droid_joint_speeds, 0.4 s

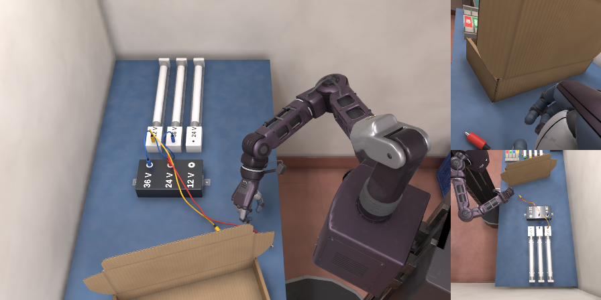R joints 64 52 -89 120 98 -49 -16, 315 -47 84, -38 8 -92, 19 98 1, 11, tips 15 23 91, 15 56 92, 5 36 62, -8 34 55, -18 33 50. Torso joints 653. Base. Camera 74 487 1211, 31 -50 -81, -86 -51 -1

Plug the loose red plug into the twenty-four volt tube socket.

[-0.26, -0.16, -0.13, -0.32, 0.21, 0.05, -0.36, 0.87, 0.000, 0.000, 0.000, 0.000, 0.000, 0.000, 0.000, 0.000, 0.000, 0.000, 0.000, 0.000, 0.000, 0.000, 0.000, 0.002, 0.000, 0.000, 0.000]
